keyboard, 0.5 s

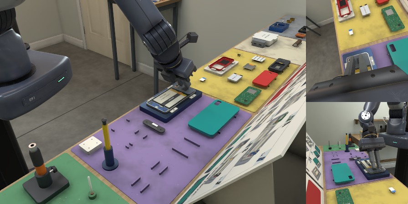R 95 404 719, 37 82 43, 75 0 -66, 14. Base. Camera 449, -1 55 83, 100 1 0

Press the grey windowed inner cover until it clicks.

> a1 f4 s1
